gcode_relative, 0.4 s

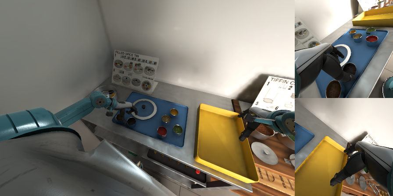R 488 -179 224, 0 0 -100, 100 0 0, 96, tips 15 -12 123, 21 106 124, 4 106 125. L 330 308 83, -8 -32 -94, -97 22 1, 47, tips 15 -4 125, 15 -89 125, 6 -43 74. Base. Head 33 46. Camera 109 44 600, 58 38 -72, 54 -84 0

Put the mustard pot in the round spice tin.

T2 G91 G1 X-0.4 Y-2.7 Z-6.5 A0.0 B0.0 C0.0 S47.0
